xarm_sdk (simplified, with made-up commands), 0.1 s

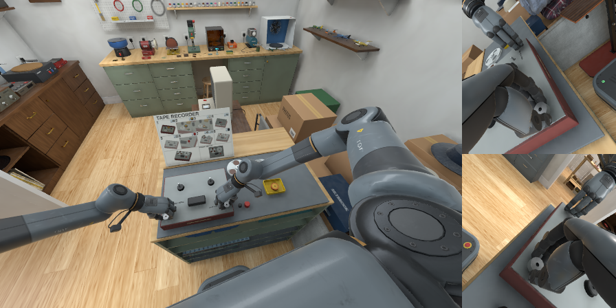R 402 -104 85, -1 0 -100, -2 100 0, 16, tips 15 30 123, 25 64 125, 6 61 124, -13 42 57. L 439 160 84, 0 0 -100, 12 99 0, 15, tips 20 -31 123, 25 -65 125, 6 -62 124, -14 -59 121. Base. Head -19 49. Camera 125 -26 753, 62 -22 -75, -33 -94 0
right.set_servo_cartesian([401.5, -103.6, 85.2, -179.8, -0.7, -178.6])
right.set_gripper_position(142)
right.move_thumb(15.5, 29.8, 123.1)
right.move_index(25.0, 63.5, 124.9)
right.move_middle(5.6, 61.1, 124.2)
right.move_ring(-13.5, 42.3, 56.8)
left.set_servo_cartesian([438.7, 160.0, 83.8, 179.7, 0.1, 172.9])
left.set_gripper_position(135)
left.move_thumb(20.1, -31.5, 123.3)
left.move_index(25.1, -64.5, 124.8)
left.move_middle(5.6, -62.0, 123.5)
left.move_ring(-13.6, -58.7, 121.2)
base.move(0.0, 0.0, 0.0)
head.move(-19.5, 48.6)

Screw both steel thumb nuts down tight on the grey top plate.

right.set_servo_cartesian([401.1, -103.1, 85.6, -180.0, -0.3, -187.7])
right.set_gripper_position(10)
right.move_thumb(19.6, 49.3, 117.1)
right.move_index(24.0, 52.7, 121.7)
right.move_middle(5.6, 53.0, 121.2)
right.move_ring(-13.3, 41.4, 57.3)
left.set_servo_cartesian([438.3, 158.9, 83.7, 179.8, 0.2, 163.7])
left.set_gripper_position(6)
left.move_thumb(17.1, -48.4, 117.3)
left.move_index(24.1, -50.8, 120.2)
left.move_middle(5.6, -58.4, 122.0)
left.move_ring(-13.7, -58.2, 121.1)
